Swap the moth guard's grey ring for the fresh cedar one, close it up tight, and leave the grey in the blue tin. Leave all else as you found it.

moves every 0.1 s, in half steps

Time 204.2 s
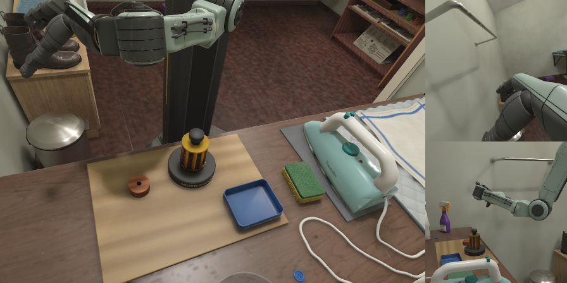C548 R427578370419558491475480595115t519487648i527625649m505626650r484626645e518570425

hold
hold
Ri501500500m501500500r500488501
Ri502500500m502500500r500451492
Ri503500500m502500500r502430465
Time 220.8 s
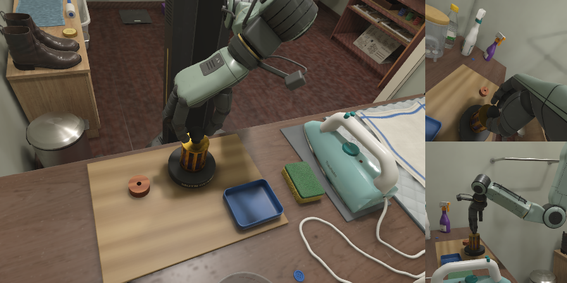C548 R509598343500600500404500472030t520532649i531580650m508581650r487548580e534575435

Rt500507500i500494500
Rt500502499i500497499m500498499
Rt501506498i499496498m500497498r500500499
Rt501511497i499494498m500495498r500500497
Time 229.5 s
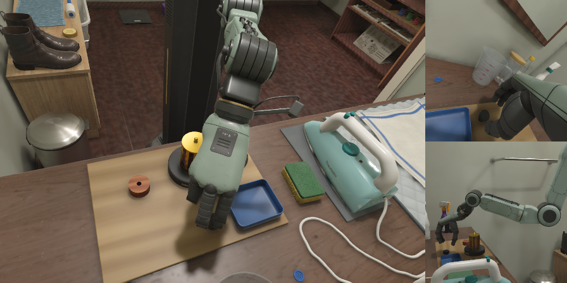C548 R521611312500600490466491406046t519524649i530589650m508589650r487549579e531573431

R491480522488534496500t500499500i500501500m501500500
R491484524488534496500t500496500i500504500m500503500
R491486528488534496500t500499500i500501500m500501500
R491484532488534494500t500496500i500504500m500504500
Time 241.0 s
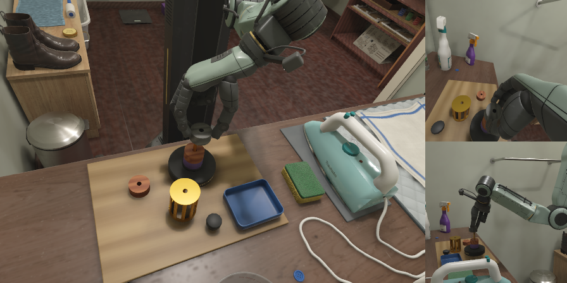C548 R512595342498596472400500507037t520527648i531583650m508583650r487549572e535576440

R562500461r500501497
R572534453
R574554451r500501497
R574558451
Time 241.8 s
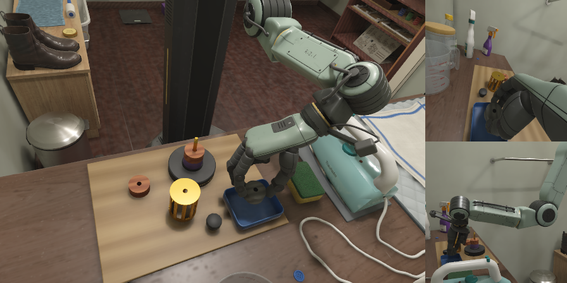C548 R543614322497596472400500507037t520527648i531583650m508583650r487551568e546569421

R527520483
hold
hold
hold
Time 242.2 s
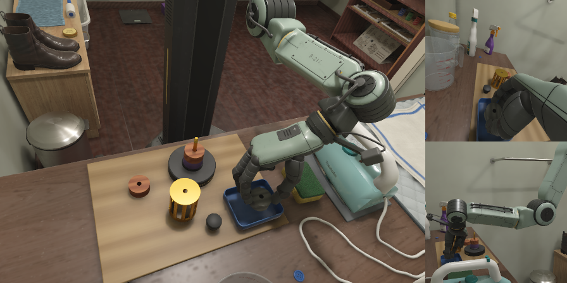C548 R545616321498596472400500507037t520527648i531583650m508583650r487551568e548568419

R500502500
R500512500
R500522500
R500528498502500500500
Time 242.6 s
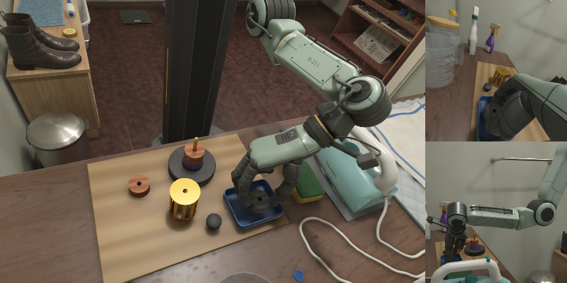C548 R545619321498596472400500507037t520527648i531583650m508583650r487551568e548568419

R500528498
R500522500
R500516500t500508499i499496499m500496499r500501500
R500508500t500503500i500499500m500499500
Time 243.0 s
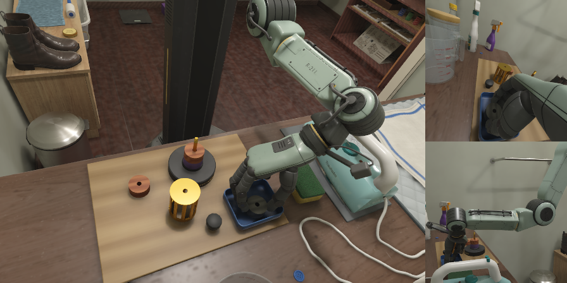C548 R545624320498596473400500507037t520527649i531583650m508583650r487551568e548568419

R500502500t500499500i500501500m500501500r500499500
Rr500499500
Rt500499500i500501500m500501500
Ri500501500m500501500
Rt500498500i500502500m500503500
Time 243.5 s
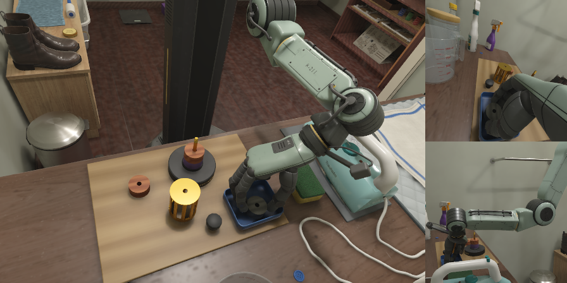C548 R545624320498596473400500507041t519525649i531585650m508585650r487550568e548568419

R500500502i500502500m500502500
R500498502i500502500m500503500r500499503
R500478500t500501500r500499506
R498454500t501500500i500501500r500499508
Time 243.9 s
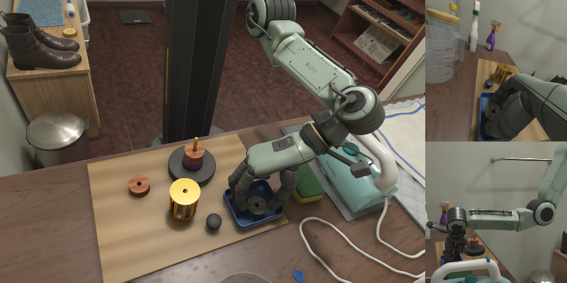C548 R545622320498596473400500507045t519524649i531587650m508588650r487549571e548568419

R488436501t500499500i500501500m500501500r500499507
R472428503t500499500i500501500r500499505
R446440506498500502500t500499500i500502500m500502500r500500503
R422460509496500502500m500501500r500500502
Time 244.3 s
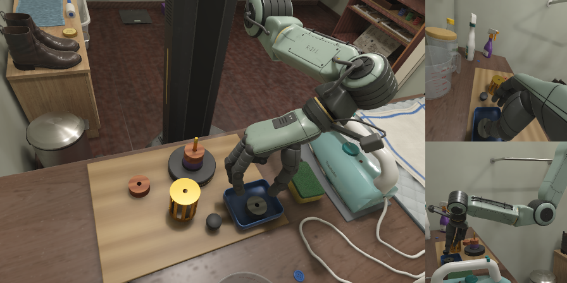C548 R539608321498596472400500507047t520523649i531589650m508589650r487548578e546569420

R407482510t500498500i500502500m500502500
R403494510498502500500t500499500m500501500
R403500512496502502500t500498500i500501500m500501500
R403500510496500502500
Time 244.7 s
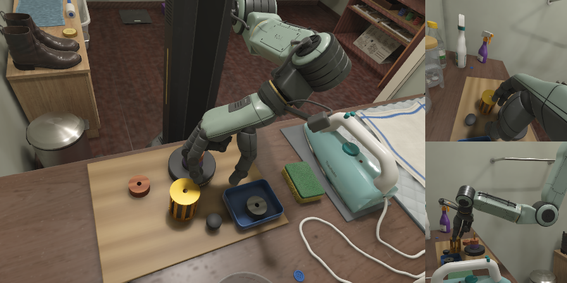C548 R518605323498595470400500507050t520522649i531591650m508591650r487548579e538572426

R403500512t500498500i500501500m500501500
R403500512t500499500
R403504510t500499500i500501500m500501500
R407510510502500502500i500501500
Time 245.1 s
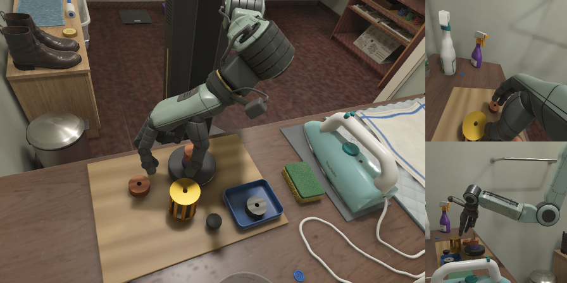C548 R496606326498595469400501507052t519521649i531591650m508592650r487548579e532573429

R422532509t500499500m500501500
R440552507
R466554505
R488544501
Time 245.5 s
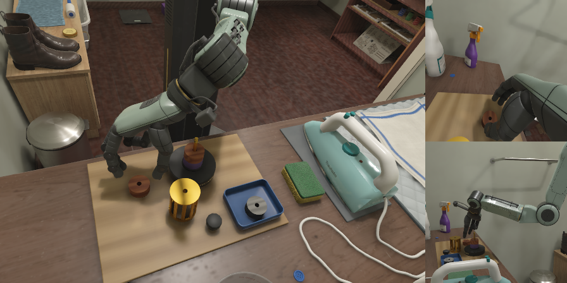C548 R482615328498595470400500507053t519520649i531592650m509593650r487548579e528573431

R500524500498502500500
R502508500
hold
hold
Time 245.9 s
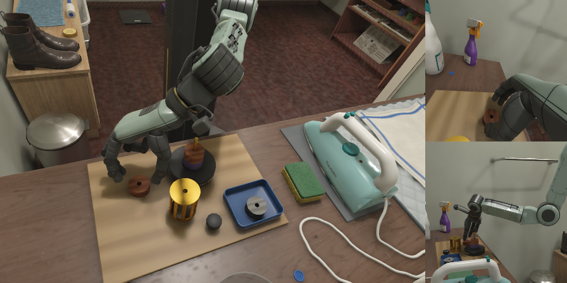C548 R482618328498595469400500508053t519520649i531592650m509593650r487548579e528574431

R504518500
R506534500t500502500i500498500m500497500
R504532500i500499500m500498499
R502520498t500506500i499497500m500496499r500500498
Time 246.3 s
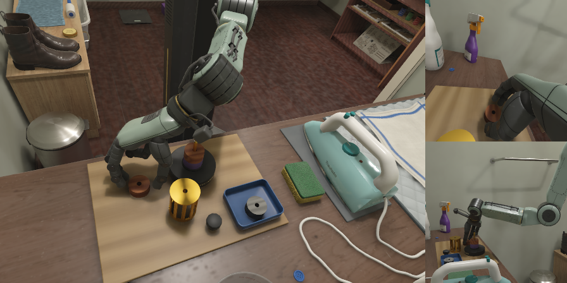C548 R483623327498595470400500508051t519521649i531591650m508591650r487548579e529574432

R500512500t500503500i500497500m500497500r500500501
R500506500t500505500i500494500m500494500r500500501
Rt500506500i500492500m500492500
Rt500509500i500490500m500490500
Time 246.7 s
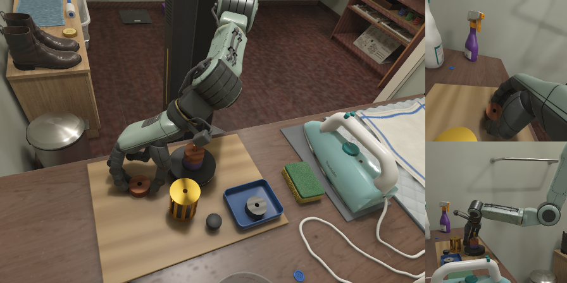C548 R483625327498595469400500508039t520526649i531585650m508584650r487548580e529574432

Rt500499500i500496500m499500500
Rt500504499i500499499m500500499r500500499
Rt501509498i499499499m500499499r500500497
Rt501512498i499497499m500496499r500500496
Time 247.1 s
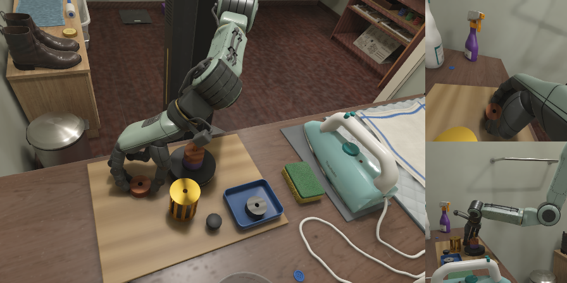C548 R483625327498595469400500508038t519527649i531584650m508584650r487548579e529574432

Rr500500496
R500494500t501511498i499493499m500494498r500500497
R500484500r500500497
R502462500r500500497
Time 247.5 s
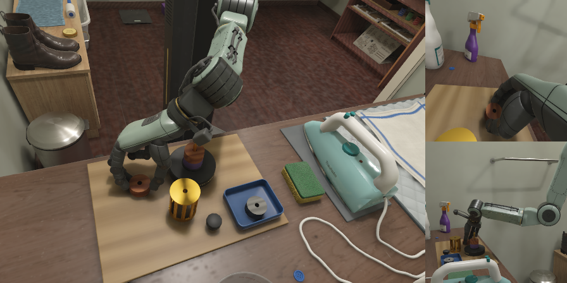C548 R483623327498595469400500508037t520528649i531584650m508583650r487548574e529574432

R502438502r500501497
R504420504r500501497
R510412506
R523414513r500501497
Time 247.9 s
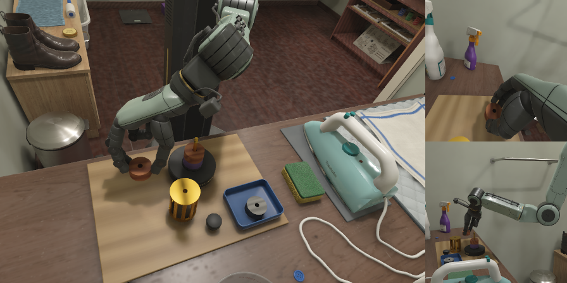C548 R484607328498595469400500508037t520528649i531584650m508583650r487549570e529573431

R539424522
R559452534
R574482545r500502499
R578496549
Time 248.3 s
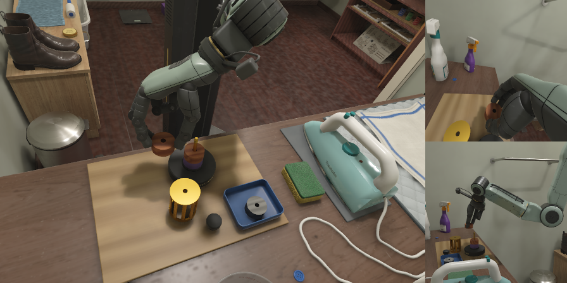C548 R496596335498595469400500508037t520528649i531584650m508583650r487551568e532575435

R574498545
R559498534
R541500524
R519502513
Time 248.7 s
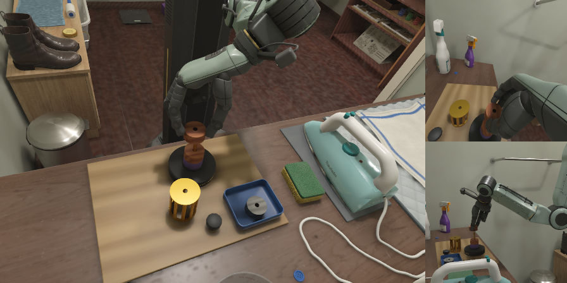C548 R509595343497595469400500508037t520528649i531584650m508583650r487552567e535576441

R506500504
hold
hold
R500506500
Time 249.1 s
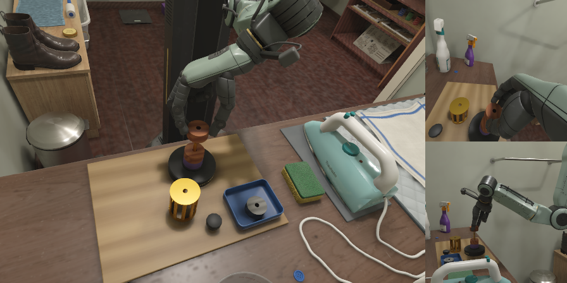C548 R510595344498595469400500508037t520528649i531584650m508583650r487552567e535576442

R498512502
R498514502
R500518500
R500526500
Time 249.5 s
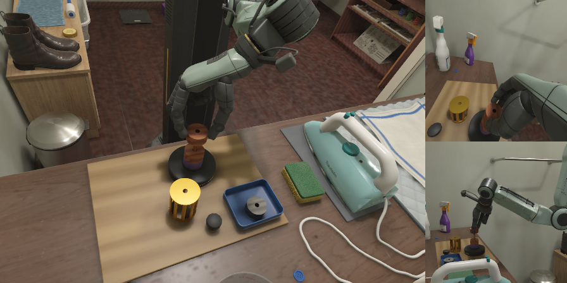C548 R510598344498595469400500508037t520528649i531584650m508583650r487552567e535576443

R500534502
R500538502
R500536500t500508499i500495499m499496499
R500522500t500503500i500498500m500499500
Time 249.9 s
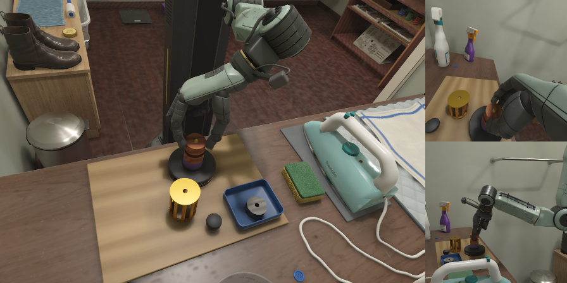C548 R510606344498595470400500508037t520528649i531584650m508583650r487552567e534577446

R500508500t500499500i500501500m500501500
hold
Ri500501500m500501500
Rt500499500i500501500m500501500
Rt500497500i500503500m500503500
Rt500493500i500507500m500506500r500498503
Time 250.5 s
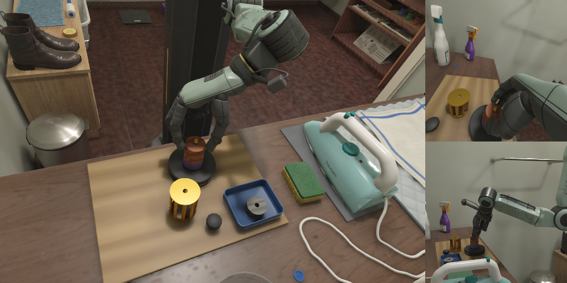C548 R510607344498595469400500508042t519525649i531586651m508586650r487552567e534577446

Ri500507500m500507500r500497507
Rt500497500r500497508
Rr500499507
Rr500500505
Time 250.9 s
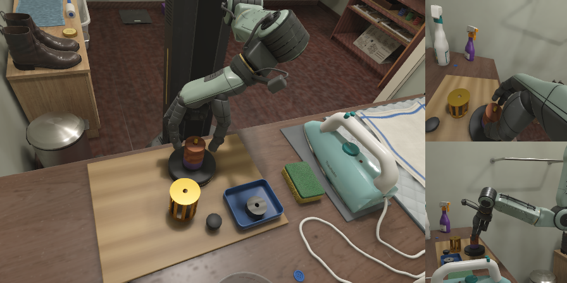C548 R510607344498595469400500508054t519520649i531593651m508592650r487549576e534577446

R500488500
R500472500r500500502
R500456500
R500448498500500502500
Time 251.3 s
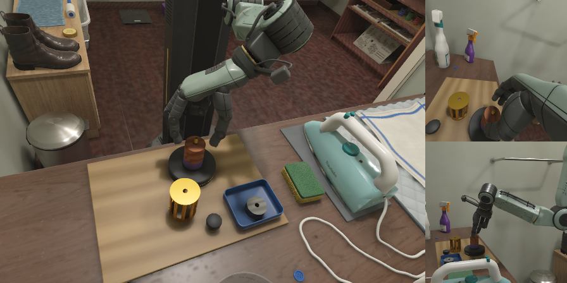C548 R510602344498595469400500508054t519520649i531593651m508593650r487549579e534577444

R499454480498500502500t500496500i500503500m500504500
R496470458494500500500t500499500i500500499m500501500
R495498440494500500500t500497500i500503500m500503500
R493526428t501500500i500501500m499500500
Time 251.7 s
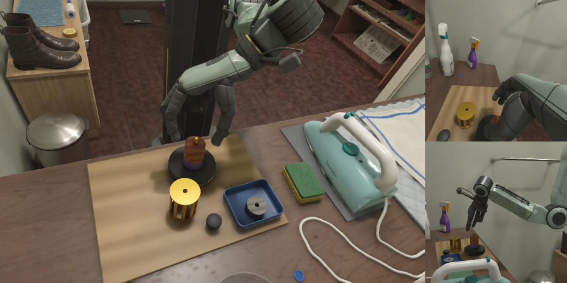C548 R509595336498594466400500508058t519518649i531594650m508595650r487549579e535575436

R493538424496500500500t500496500i500504500m500504500
R493536428494500500500t500499500i500500499m500501500
R494530444494500502500t500496500i500503500m500503500
R498520462i500503500m500503500
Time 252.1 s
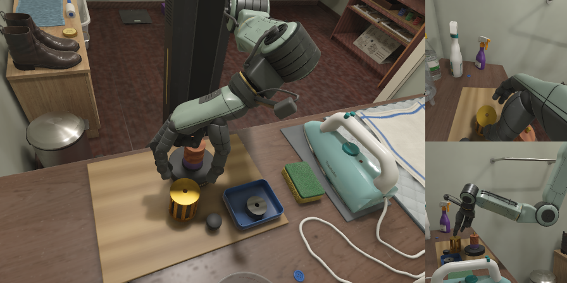C548 R507603320497593464400500508063t519515649i531597650m508597650r487549579e535572426

R499510480
R500504494m500501500
hold
hold
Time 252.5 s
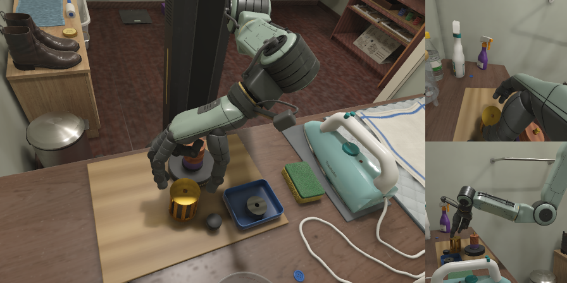C548 R507604318497593463400500508068t519513649i531600650m508600650r487549579e535571424

R500514500
R500528500
R498536500
R498536500t500502500i500498500m500498500
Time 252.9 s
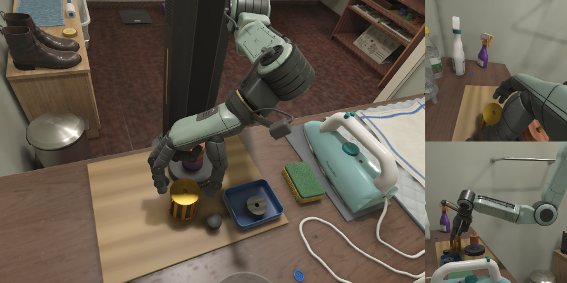C548 R507610318497593463400500508068t519513649i531600650m508600650r487549579e535572425

R500526502t500501500i500499500m500499500
R500514502t500505500i500497500m500498500r500500499
R500508500t500501500i500499500r500499500
R500506500t500504500i500495500m500495500
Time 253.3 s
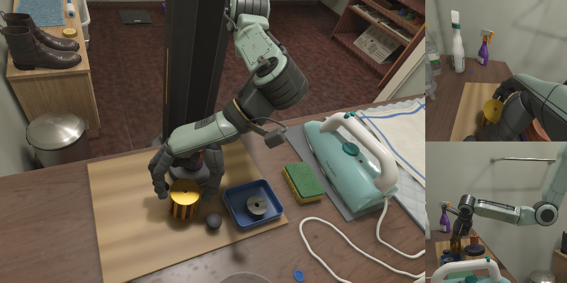C548 R507614318497593463400500508062t520516649i531597650m508598650r487549579e535572426

Rt500506500i500493500m500492500r500500501
Rt500509500i500490500m500490500
Rt500510500i500490500m500490500
Rt500501500i499500500m500499500
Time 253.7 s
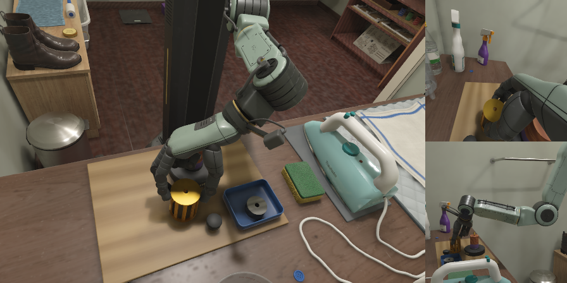C548 R507614318497593463400500508051t520520649i531590650m508590651r487548580e535572426

Rt500506499i499499500m500499499r500500498
Rt501511498i499497499m500497498r500500496
Rt501512498i500495499
R500494500t501513498i500493499m500493498r500500496
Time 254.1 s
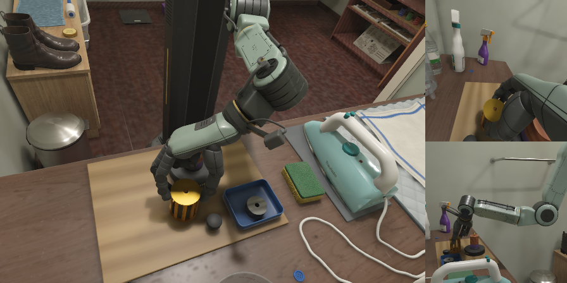C548 R507614318497593463400500508051t520521649i531591650m508591650r487549577e535572426

R500482500r500500497
R500454500t500512498r500500497
R500426502i499493499r500500497
R502404506
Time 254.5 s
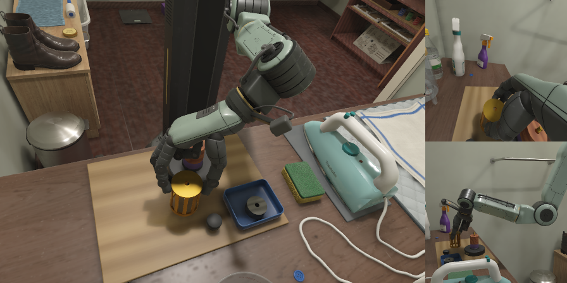C548 R507605318497593463400500508050t519521649i531590650m508590650r487549573e535572425

R501398516r500501497
R504410536
R507430560t501513498r500501497
R508462584
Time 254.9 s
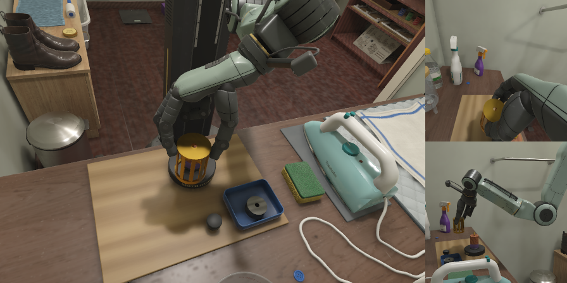C548 R508585326497593463400500507050t519521649i531590650m508590650r487550569e535572426

R510488597r500501498
R509500582
R506502558
R503504528
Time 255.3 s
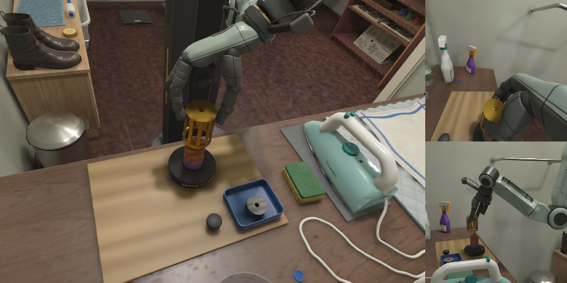C548 R510584343497593463400500507050t519521649i531590650m508590650r487551567e535576440

hold
R500502500
hold
R500502502
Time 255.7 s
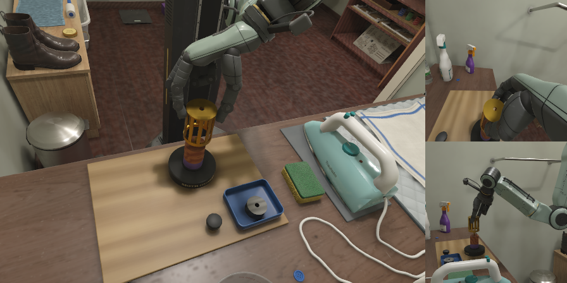C548 R510585344497593463400500508050t519521649i531590650m508590650r487551567e535576441

R498514502
R498530502502500500500
R498536502
R500538502
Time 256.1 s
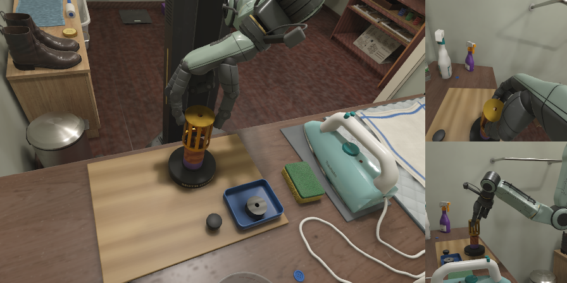C548 R509590344497593464400499508050t519521649i531590650m508590650r487551567e535576443

R500546502
R500554502
R500548500
R500538500
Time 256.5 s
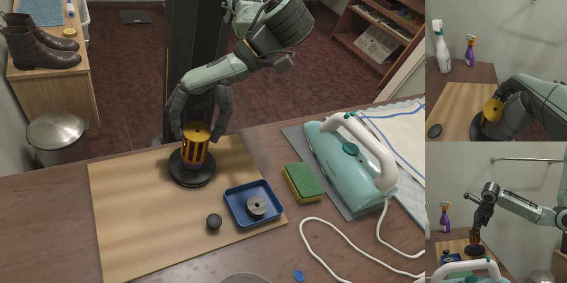C548 R509601344497593464400499508050t519521649i531590650m508590650r487551567e534577448

R500524500
R500514500
R500510502
R500510502
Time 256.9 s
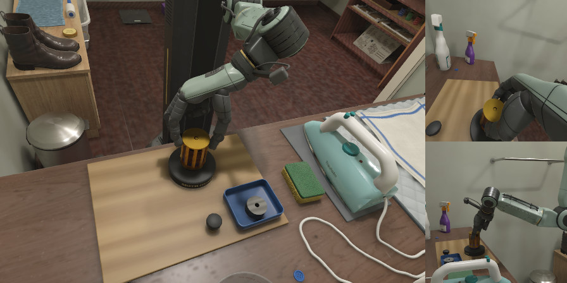C548 R509606344497593464400499507050t519521649i531590650m508590650r487551567e534577449

R502512500
R502512498
R500508500
R500502504
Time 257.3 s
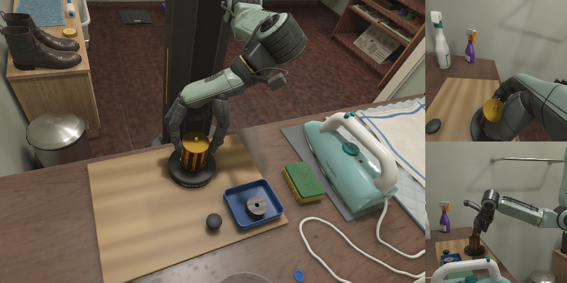C548 R510608344497593464400499508050t519521649i531590650m508590650r487551567e534577450

R498500504
R498500500t502509499i499495499m500495499r500501500
Rt501502500i500498500m500499500
Rt500499500i500501500m500501500r500499500
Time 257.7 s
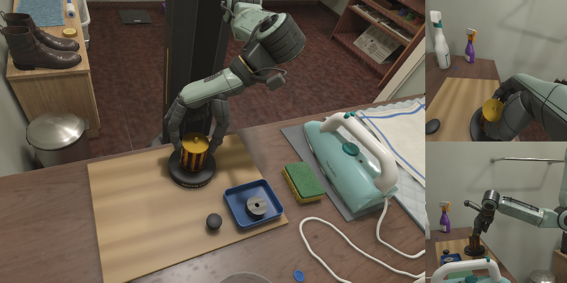C548 R509608344497593464400499508049t520521649i531590650m508589650r487551567e534577450

Rt499499500m500502500r500499500
R502500500t500499500i500501500m500502500
Rt500499500i500501500m500502500
R500500500t500497500i500503500m500504500
Rt500494500i500508500m500507500r500499504
